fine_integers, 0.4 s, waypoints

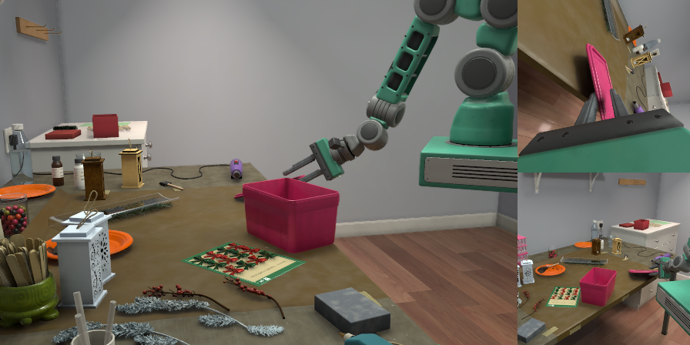R 553 4 806, 86 13 -50, 51 -14 85, 29. Camera 59 1365 1109, 39 -90 -19, -92 -40 -1
55277,438,80628,16863,15842,11044,2870

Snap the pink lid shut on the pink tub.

55950,289,82555,16854,15851,11021,20
